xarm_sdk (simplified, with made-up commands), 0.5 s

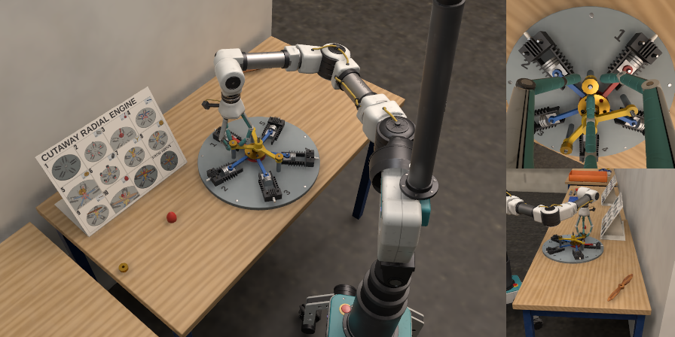R 554 -355 88, 0 0 -100, -39 -92 0, 37, tips 0 -25 200, 21 12 199, -21 12 199. Base. Camera 273 819 1346, 12 -64 -76, -99 -17 -1
arm.set_servo_cartesian([553.7, -355.4, 87.7, -179.9, -0.1, -22.8])
arm.set_gripper_position(179)
arm.move_thumb(0.0, -25.3, 199.5)
arm.move_index(21.2, 12.3, 199.4)
arm.move_middle(-21.3, 12.4, 199.2)
base.move(0.0, 0.0, 0.0)

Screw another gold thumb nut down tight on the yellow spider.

arm.set_servo_cartesian([553.9, -355.6, 88.3, -179.9, 0.0, 51.7])
arm.move_thumb(0.0, -25.4, 199.5)
arm.move_index(21.3, 12.4, 199.4)
arm.move_middle(-21.3, 12.7, 199.2)
